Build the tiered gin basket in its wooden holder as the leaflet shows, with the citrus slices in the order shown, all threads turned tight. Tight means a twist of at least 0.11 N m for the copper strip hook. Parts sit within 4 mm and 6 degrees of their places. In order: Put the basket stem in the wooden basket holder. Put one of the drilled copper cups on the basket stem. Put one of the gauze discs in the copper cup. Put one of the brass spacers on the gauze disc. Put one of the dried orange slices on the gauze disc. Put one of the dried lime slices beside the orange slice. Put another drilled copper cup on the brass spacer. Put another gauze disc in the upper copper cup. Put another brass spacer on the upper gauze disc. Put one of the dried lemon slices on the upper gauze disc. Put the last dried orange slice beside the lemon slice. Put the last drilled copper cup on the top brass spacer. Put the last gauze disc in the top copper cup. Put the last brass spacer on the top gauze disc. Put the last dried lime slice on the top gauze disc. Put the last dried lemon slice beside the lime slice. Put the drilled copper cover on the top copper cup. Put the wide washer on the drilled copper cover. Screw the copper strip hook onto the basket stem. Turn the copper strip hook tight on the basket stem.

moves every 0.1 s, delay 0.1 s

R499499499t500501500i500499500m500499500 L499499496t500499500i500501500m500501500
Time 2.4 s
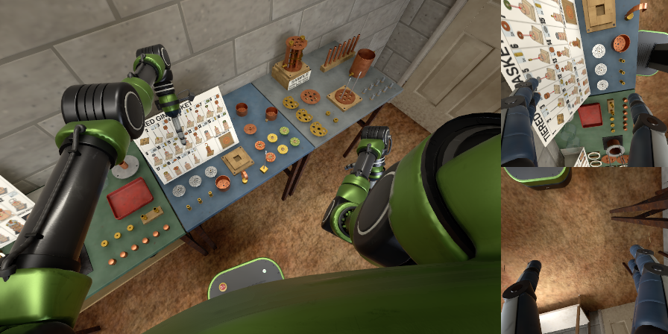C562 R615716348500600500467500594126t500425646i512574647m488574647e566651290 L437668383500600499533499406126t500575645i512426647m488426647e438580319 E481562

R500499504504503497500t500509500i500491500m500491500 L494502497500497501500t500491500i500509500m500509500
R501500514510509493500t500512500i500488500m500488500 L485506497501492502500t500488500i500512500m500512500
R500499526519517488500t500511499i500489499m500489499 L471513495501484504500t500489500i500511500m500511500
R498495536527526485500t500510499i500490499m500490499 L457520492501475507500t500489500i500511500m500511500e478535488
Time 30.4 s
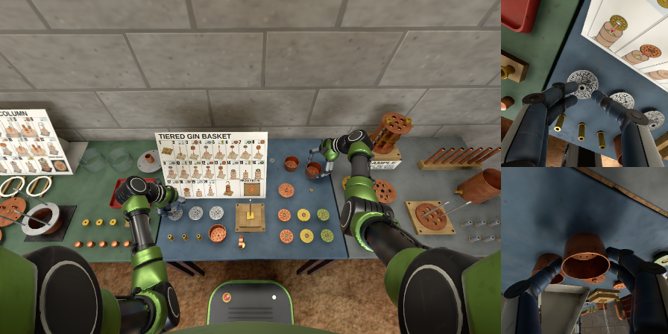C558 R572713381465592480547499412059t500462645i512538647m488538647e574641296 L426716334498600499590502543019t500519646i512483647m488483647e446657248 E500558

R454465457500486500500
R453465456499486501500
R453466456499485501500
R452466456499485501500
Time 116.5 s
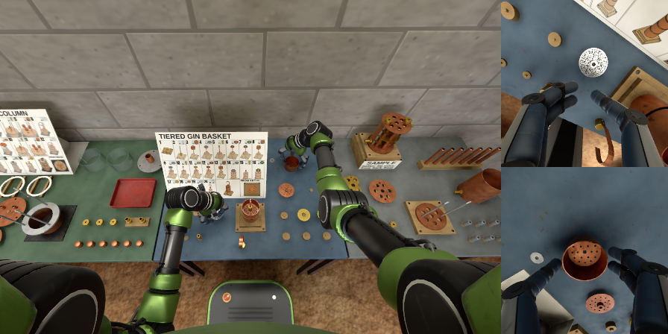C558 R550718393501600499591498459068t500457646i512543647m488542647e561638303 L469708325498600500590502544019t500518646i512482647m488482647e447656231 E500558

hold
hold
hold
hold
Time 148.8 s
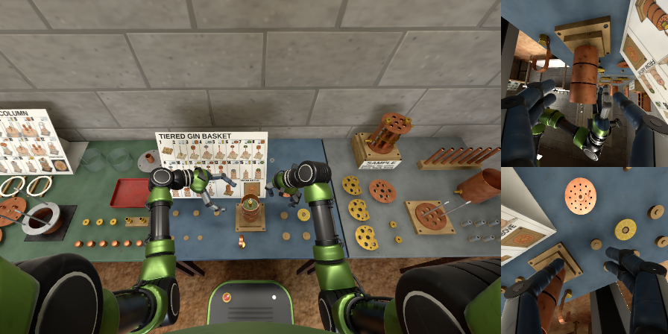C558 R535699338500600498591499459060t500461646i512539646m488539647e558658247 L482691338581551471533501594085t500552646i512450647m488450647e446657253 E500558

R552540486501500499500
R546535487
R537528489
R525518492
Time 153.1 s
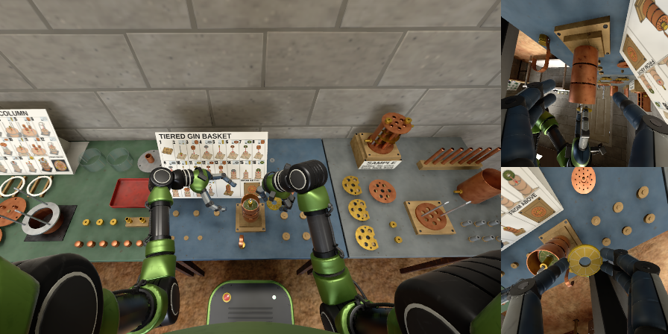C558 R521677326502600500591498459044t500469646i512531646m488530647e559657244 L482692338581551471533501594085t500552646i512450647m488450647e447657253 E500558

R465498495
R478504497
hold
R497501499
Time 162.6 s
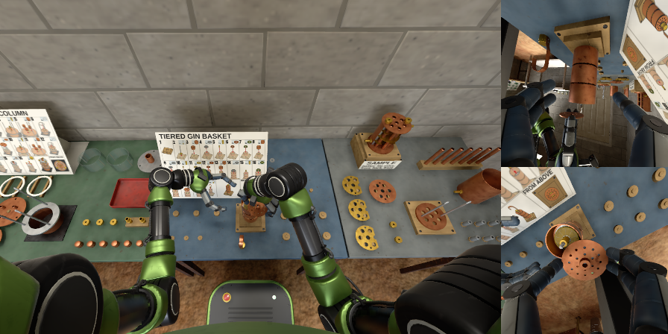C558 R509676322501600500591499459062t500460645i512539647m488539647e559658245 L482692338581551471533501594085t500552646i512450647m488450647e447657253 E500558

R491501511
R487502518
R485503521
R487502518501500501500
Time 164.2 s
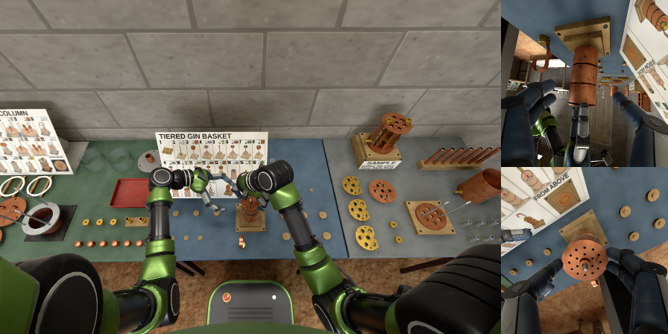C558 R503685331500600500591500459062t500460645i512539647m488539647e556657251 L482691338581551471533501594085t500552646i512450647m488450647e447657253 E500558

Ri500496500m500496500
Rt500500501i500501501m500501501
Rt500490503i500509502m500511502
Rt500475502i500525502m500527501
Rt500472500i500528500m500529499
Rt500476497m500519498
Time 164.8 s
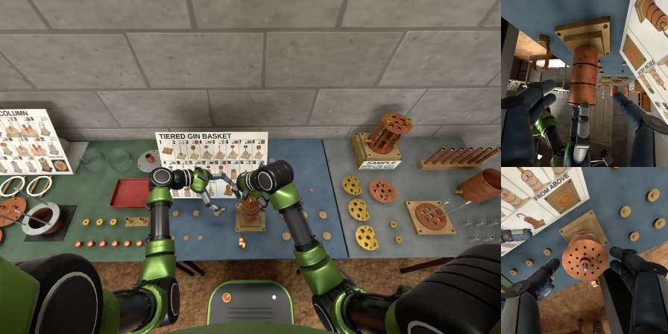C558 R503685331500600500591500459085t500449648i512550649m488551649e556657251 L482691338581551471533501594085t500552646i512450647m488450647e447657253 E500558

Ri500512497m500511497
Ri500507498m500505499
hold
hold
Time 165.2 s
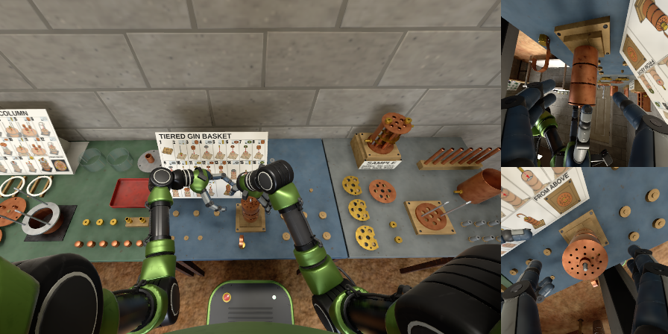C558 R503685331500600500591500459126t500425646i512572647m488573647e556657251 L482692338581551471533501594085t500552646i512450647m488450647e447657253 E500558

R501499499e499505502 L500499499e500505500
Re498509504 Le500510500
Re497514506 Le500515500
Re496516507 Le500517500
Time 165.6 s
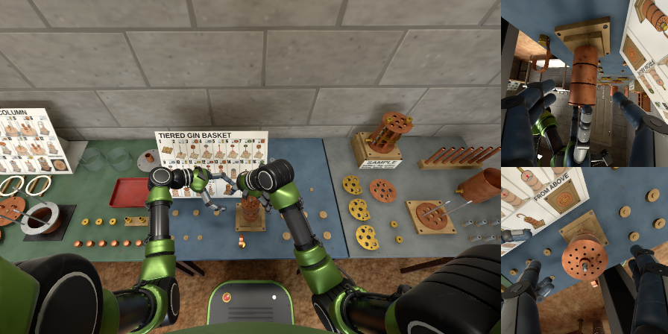C558 R503683331500600500591500459126t500425645i512574647m488574647e556657251 L482690338581551471533501594085t500552646i512450647m488450647e447657253 E500558

Re497515507 Le500516500
R500500498
hold
hold
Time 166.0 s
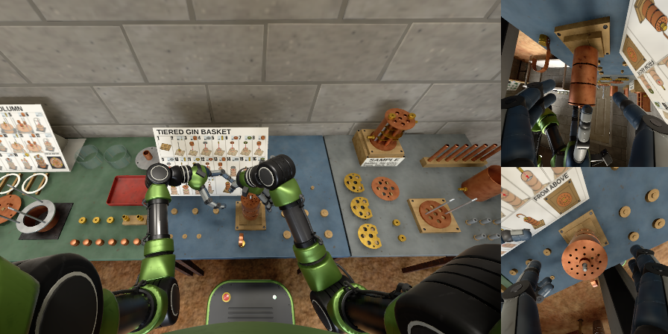C558 R503678331500600500591500459126t500425645i512574647m488574647e555657252 L482685338581551471533501594085t500552646i512450647m488450647e447657253 E500558

hold
R501493500t500508500i500492500m500493500
R501485501500501500500t500512500i500488500m500488500
R502478502500502500500t500511500i500489500m500489500
R502474503500503500500t500511499i500489499m500490499
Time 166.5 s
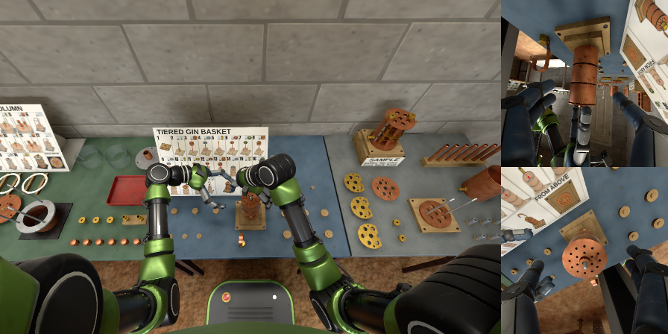C558 R503677331500600500591500459117t500432646i512566647m488566647e555657253 L482685338581551471533501594085t500552646i512450647m488450647e447657253 E500558

R504470506500505500500t500511500i500489500m500490500
R505465509500508500500t500511500i500489500m500489500
R506462511500509500500t500512500i500488500m500489500
R506460512500510500500t500511497i500488496m500489498
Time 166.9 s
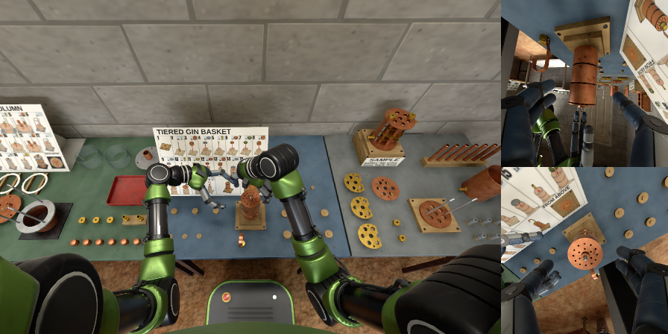C558 R504669332500600500589500455093t500444646i512554647m488555647e552656258 L482685338581551471533501594085t500552646i512450647m488450647e447657253 E500558

R506460512500510500500t500511492i500488491m500489493
R507460513500510499500t500513485i500487485m500488487
R507460514500510499500t500512487i500489488m500488486
R508460514500511500500t500511492i500490493m500489491
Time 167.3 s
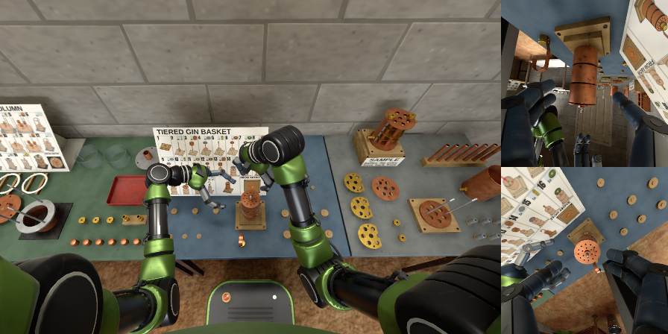C558 R506655337500600500583500444058t500461638i512536638m488538640e548654267 L482685338581551471533501594085t500552646i512450647m488450647e447657253 E500558

R509463516500511500500t500500499i500501500m500501500
R510468519500510500500t500504498i500497499m500498498
R512476525500510500500t500502499i500498499m500498498
R514484530500509500500t500505498i500496498m500495497 L501500499
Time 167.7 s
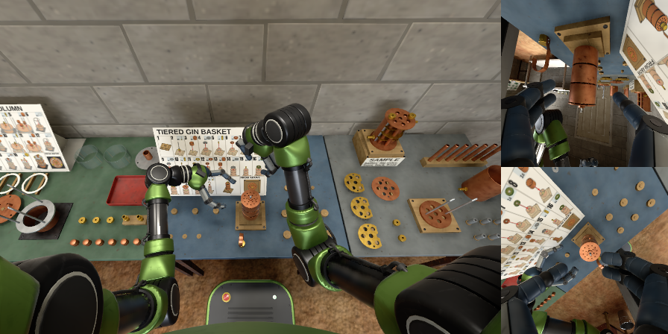C558 R509643342500600500576500435044t500469631i512530632m488531633e545651278 L482685338581551471533501594085t500552646i512450647m488450647e447657253 E500558

R516494532500508500500t500504499i500497499m500496499
R517502534500507500500t500501500i500499500m500499500
R517509534500506500500t500502500i500498500m500498500
R516513534501505500500t500500501i500500501m500499501
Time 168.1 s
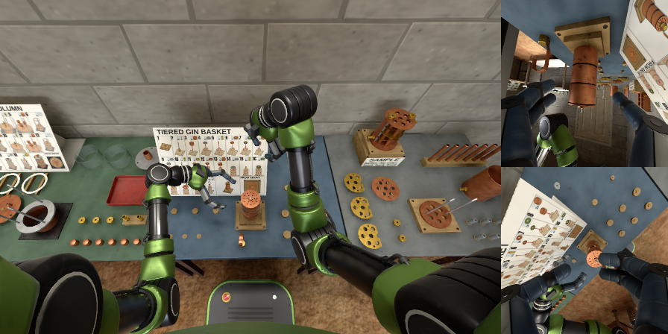C558 R513639353500600499569499428035t500474629i512526630m488526630e545647285 L482685338581551471533501594085t500552646i512450647m488450647e447657252 E500558

R517517533501504500500
R516518533501504500500
R517518534501504500500
R516518534501504500500
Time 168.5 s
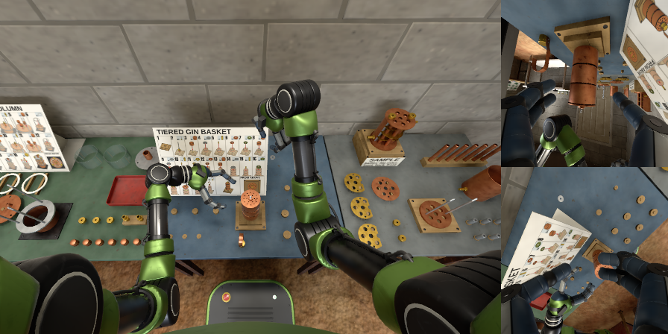C558 R519644364500600499565499424034t500474630i512526631m488525631e547646289 L482685338581551471533501594085t500552646i512450647m488450647e447657252 E500558

R517519534501504500500
R516519533501504500500
R516518533501504500500
R516518533500504500500
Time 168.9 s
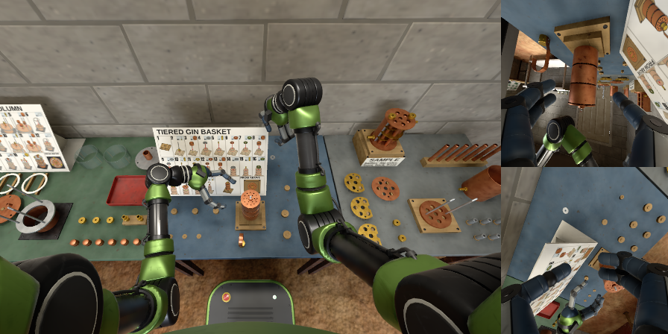C558 R524651376500600500562500421034t500474630i512526631m488525631e549644293 L482685338581551471533501594085t500552646i512450647m488450647e447657252 E500558

R517518533500504500500
R516519534501504500500
R516521532501504500500
R514522531501504500500
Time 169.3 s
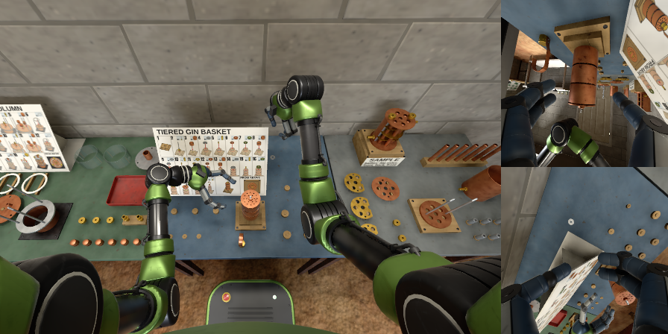C558 R529657387500600499558499419034t500474630i512526631m488525631e551641297 L482685338581551471533501594085t500552646i512450647m488450647e447657252 E500558

R513525528501504500500
R511527525501504500500
R508532520501504500500
R505536515501504500500
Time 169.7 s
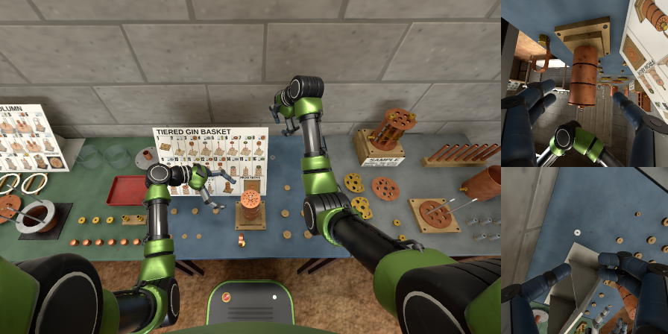C558 R533665397500600499555499416034t500474630i512526631m488525631e552639302 L482685338581551471533501594085t500552646i512450647m488450647e447657252 E500558

R501539510
R499540506501503500500
R497541502501503500500
R496541500501503500500
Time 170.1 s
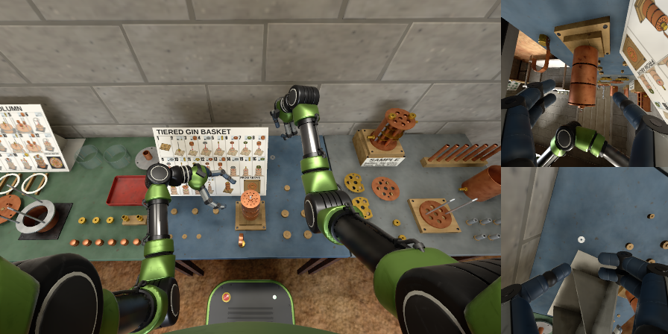C558 R534678401500600499551499414034t500474630i512526631m488525631e552638302 L482685338581551471533501594085t500552646i512450647m488450647e447657252 E500558

R495541499501503500500
R495542498501503500500
R495542498500503500500
R495541498500503500500
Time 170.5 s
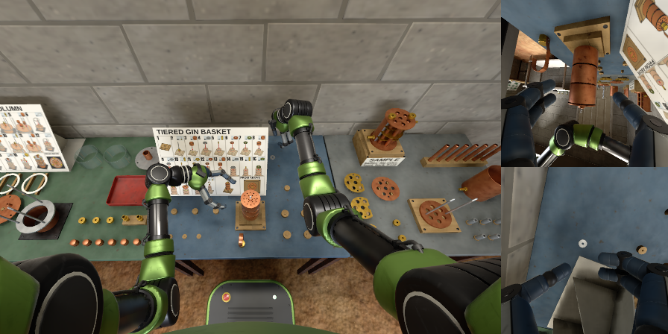C558 R532691402500600500548500412034t500474630i512526631m488525631e552639301 L482685338581551471533501594085t500552646i512450647m488450647e447657252 E500558

R495539499
R495538499501503500500
R496533498
R497528498501502500500
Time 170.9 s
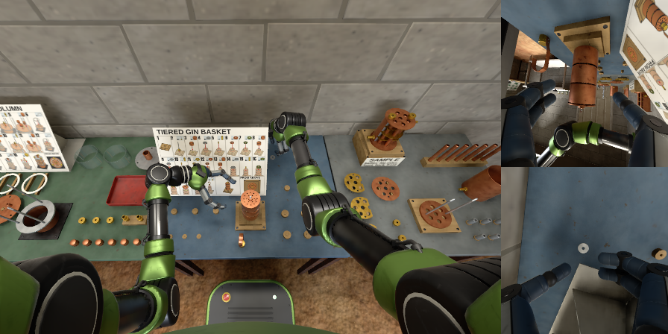C558 R531705402500600499546499411034t500474630i512526631m488525631e551639301 L482685338581551471533501594085t500552646i512450647m488450647e447657252 E500558

R498523499
R498519499500501500500
R499512499500501500500
R499506498
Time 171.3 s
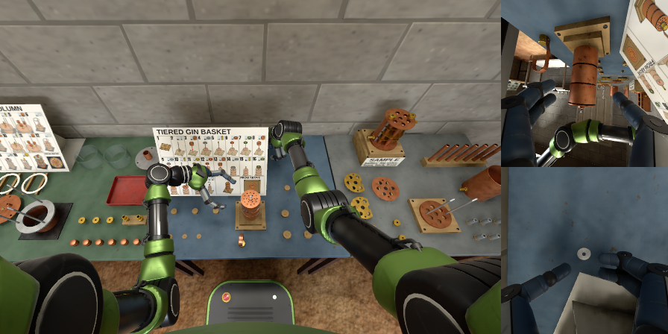C558 R530713402500600500544500410034t500474630i512526631m488525631e550638303 L482685338581551471533501594085t500552646i512450647m488450647e447657252 E500558

hold
hold
hold
hold
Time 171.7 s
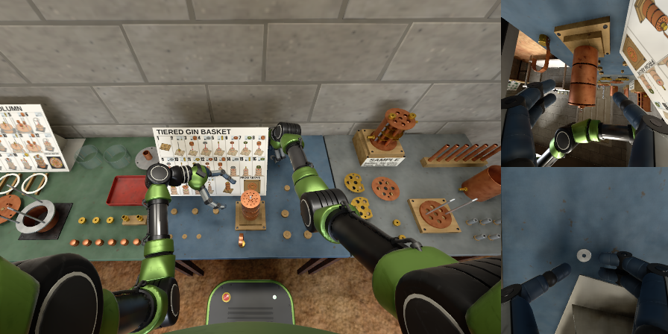C558 R530715402500600500543500410034t500474630i512526631m488525631e550637303 L482685338581551471533501594085t500552646i512450647m488450647e447657252 E500558

R500505499
R500510499501500500500
R500514500
R500516500
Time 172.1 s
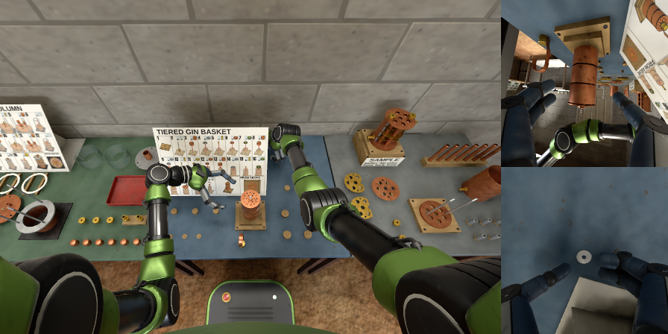C558 R529717402500600500543500410034t500474630i512526631m488525631e550637303 L482685338581551471533501594085t500552646i512450647m488450647e447657252 E500558

R500514500
R500512499
hold
hold
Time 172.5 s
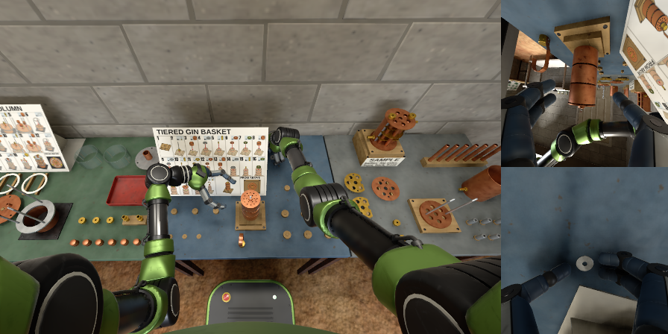C558 R529722402500600500543500410034t500474630i512526631m488525631e549635306 L482685338581551471533501594085t500552646i512450647m488450647e447657252 E500558

Rt500499500
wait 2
Rt500505500i500495499m500494499
hold
Ri500495500
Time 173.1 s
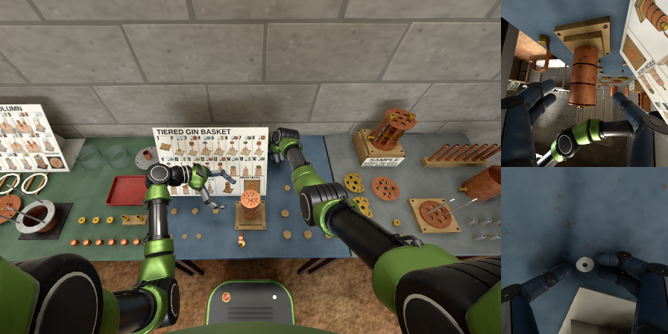C558 R529723402500600501543501410030t500476629i512524631m488523631e549635306 L482685338581551471533501594085t500552646i512450647m488450647e447657252 E500558

Rt500504500i500495500m500495500
Rt500504500i500495500m500495500
Rt500504500i500495500m500495500
Rt500504500i500495500m500495500
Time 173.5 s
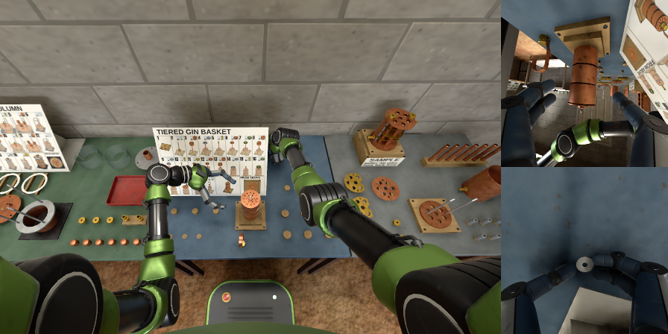C558 R529723402500600500543500410019t500481629i512518630m488517630e549635306 L482685338581551471533501594085t500552646i512450647m488450647e447657252 E500558

Rt500504501i500495500m500495500
Rt500504501i500495500m500495500
Rt500504501i500495500m500501500
Rt500501499i500499499m500498499
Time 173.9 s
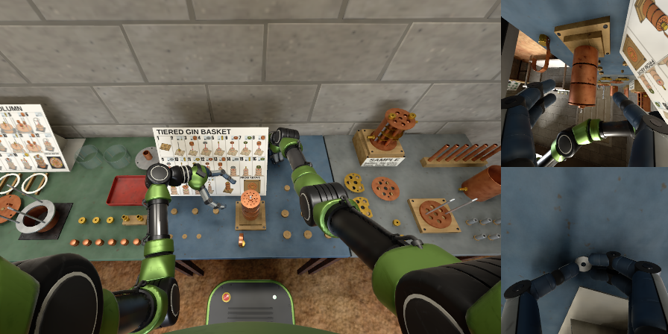C558 R529722402500600501543500410012t500484630i512514631m488514631e549635306 L482685338581551471533501594085t500552646i512450647m488450647e447657252 E500558

R501501499t500503497i500497497m500497497
Rm500497498
Rt500504498i500496498m500496499
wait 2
R501496499
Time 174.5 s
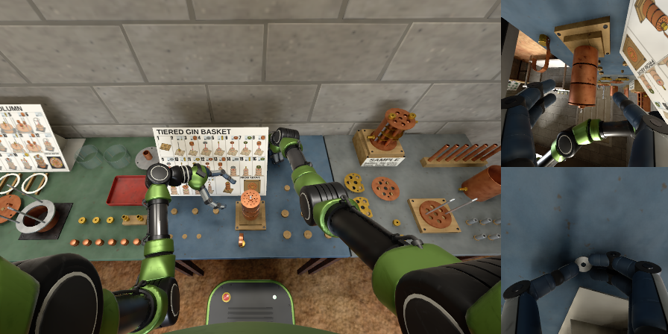C558 R529723402500600500543500410012t500484629i512514631m488514631e549635306 L482685338581551471533501594085t500552646i512450647m488450647e447657252 E500558

R501492499
R501483499
R502474499
R506461501
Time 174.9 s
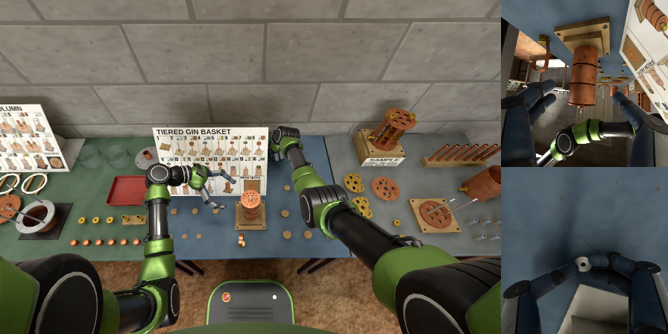C558 R529720402500600500543500410012t500484629i512513631m488513631e549636305 L482685338581551471533501594085t500552646i512450647m488450647e447657252 E500558

R512449504
R518440507500499500500
R522435509
R523432510500498500500
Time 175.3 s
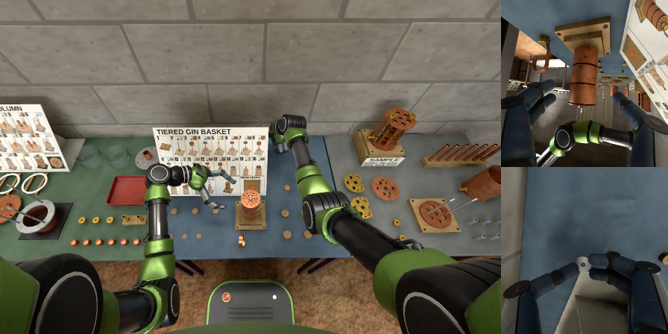C558 R533704404500600501544501410012t500484629i512513631m488513631e551638302 L482685338581550471533501594085t500552646i512450647m488450647e447657252 E500558

R521431507499498500500
R516433496499497500500
R508436482499495500500
R497447463500494500500
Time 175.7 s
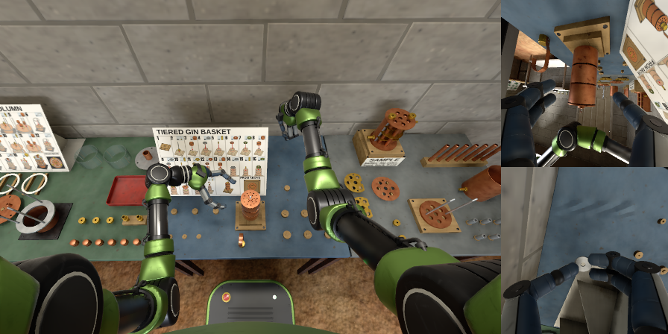C558 R539682405500600501546501411012t500484629i512513631m488513631e554637303 L482685338581551471533501594085t500552646i512450647m488450647e447657252 E500558

R488458449500493500500
R481468440499493500500
R477472436499492500500
R476474435499492500500
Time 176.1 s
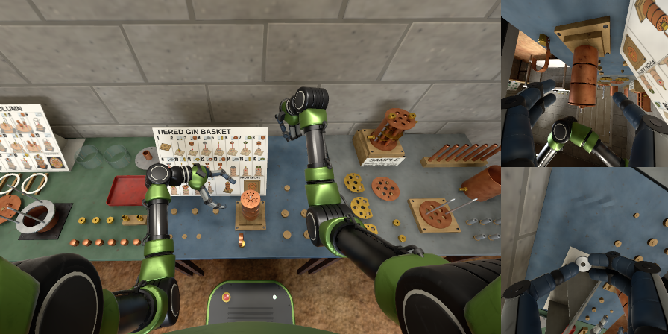C558 R536668390500600501553501415012t500484629i512513631m488513631e554643295 L482685338581551471533501594085t500552646i512450647m488450647e447657252 E500558

R475475435499492500500
R475475434499492500500
R475475434499492500500
R476475434499492500500
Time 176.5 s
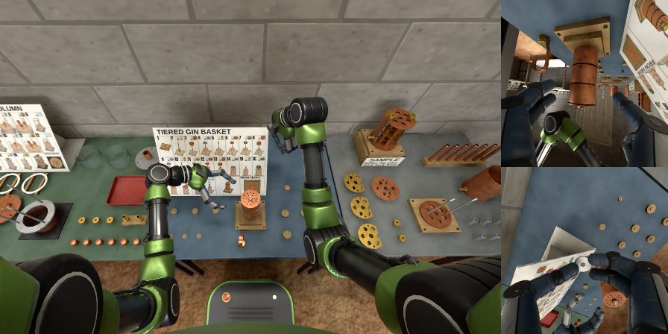C558 R528659369500600502560501420012t500484629i512513631m488513631e552649283 L482685338581550471533501594085t500552646i512450647m488450647e447657252 E500558

R476476434498493500500i500498499
R476476435498493500500
R475476435499492500500
R475475435499492500500
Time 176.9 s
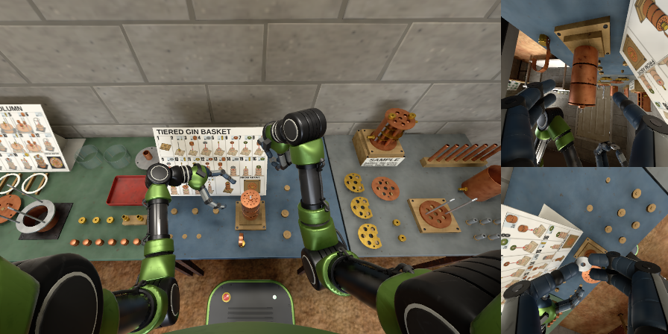C558 R520651348500600501567501425012t500484629i512513631m488513631e550653274 L482685338581551471533501594085t500552646i512450647m488450647e447657253 E500558

R475475434499492500500
R476475434499492500500
R475479436499491500500
R475498449499489500500
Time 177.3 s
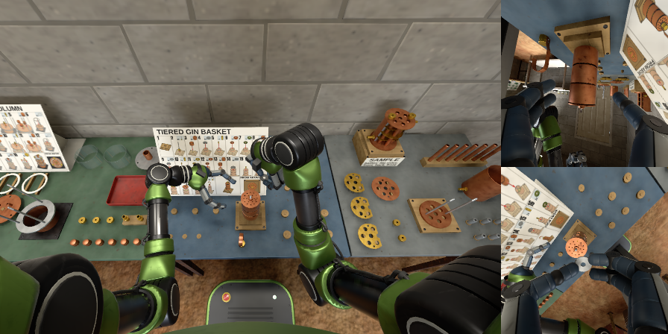C558 R512643328500600502573501432012t500484629i512513631m488513631e549655267 L482685338581550471533501594085t500552646i512450647m488450647e447657253 E500558

R475519467499486500500
R479541491498484501500
R484554510499485501500
R488560522499486501500
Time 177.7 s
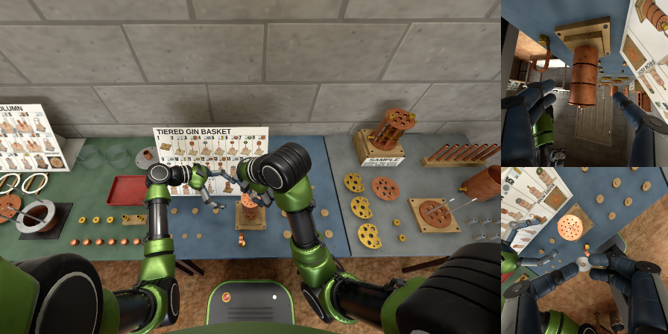C558 R505649319501600501583500444012t500484629i512513631m488513631e550656259 L482685338581551471533501594085t500552646i512450647m488450647e447657253 E500558

R491559526500487501500
R493550523500490501500
R495538518501492501500
R497523511
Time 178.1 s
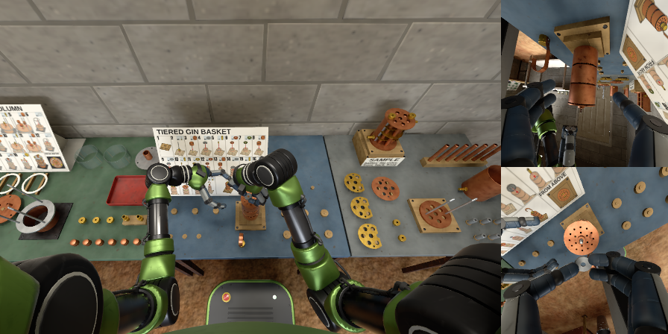C558 R502667326500600500590500456012t500484629i512513631m488513631e553657255 L482685338581551471533501594085t500552646i512450647m488450647e447657253 E500558

hold
R500504501
hold
hold
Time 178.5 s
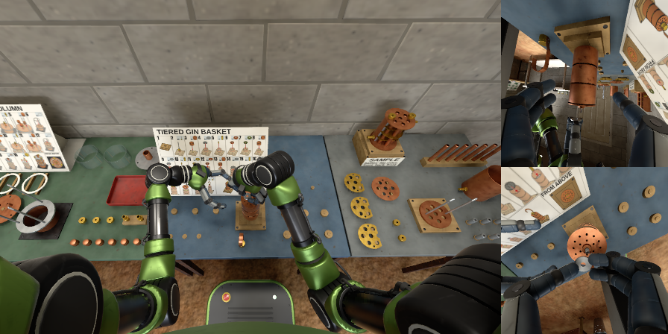C558 R501672329500600500591500458012t500484629i512513631m488513631e554657254 L482685338581551471533501594085t500552646i512450647m488450647e447657253 E500558

hold
R504501502499500501500
R508502503499500502500
R509503504499500503500
R508503503
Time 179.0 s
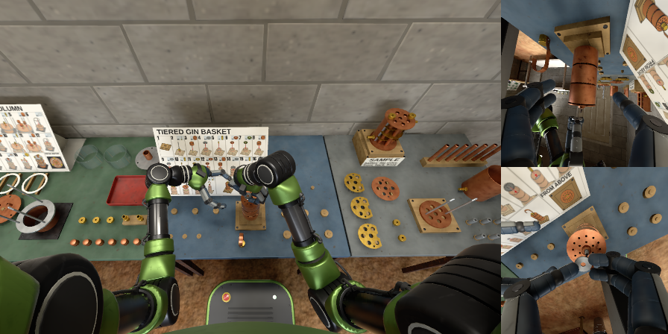C558 R502672329499600500591501458012t500484629i512513631m488513631e554657254 L482685338581551471533501594085t500552646i512450647m488450647e447657253 E500558

R505504501
R503506500
R501508499
R500509499
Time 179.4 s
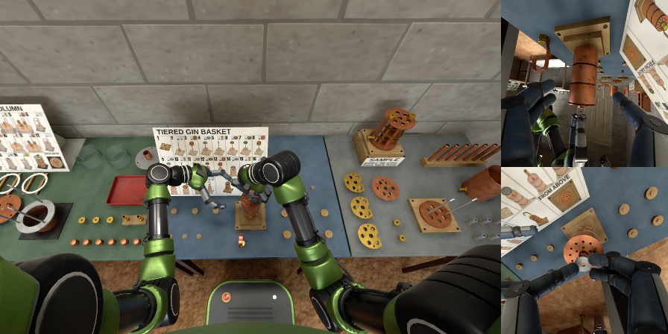C558 R504674330497600499591503458012t500484629i512513631m488513631e555657253 L482685338581551471533501594085t500552646i512450647m488450647e447657253 E500558

R500508499
R500506499
hold
R501501499
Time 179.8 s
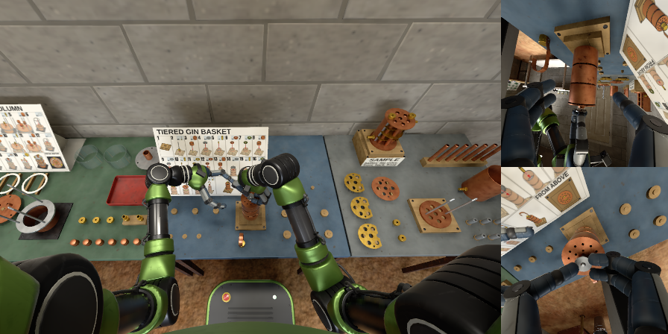C558 R504676330497600499591503458012t500484629i512513631m488513631e555657252 L482685338581551471533501594085t500552646i512450647m488450647e447657253 E500558

hold
hold
Rt500502500i500500502m500498500
Rt500491510i500513511m500511510
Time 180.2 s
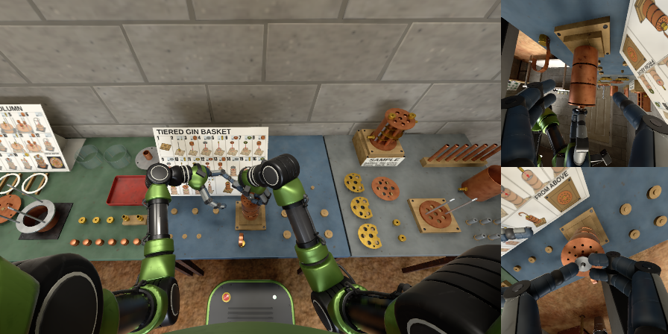C558 R504677330497600499591503458012t500484629i512513631m488513631e555657252 L482685338581551471533501594085t500552646i512450647m488450647e447657253 E500558

Rt500467519i500536518m500535518
Rt500448515i500550513m500549514
Rt500454505i500545504m500544505
Rt500472498i500528498
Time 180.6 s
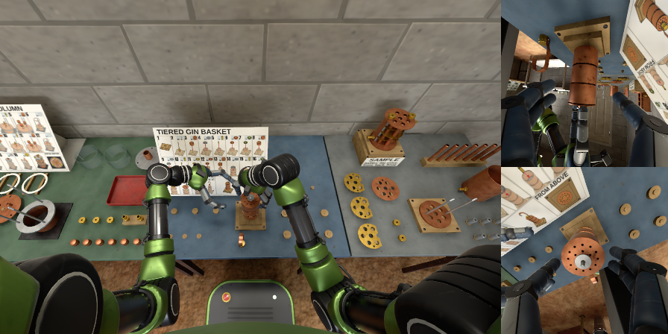C558 R504677330497600499591503458091t500445649i512554649m488552649e555657252 L482685338581551471533501594085t500552646i512450647m488450647e447657253 E500558

Ri500513498m500512498
Rt500495499m500508498
hold
R500500499
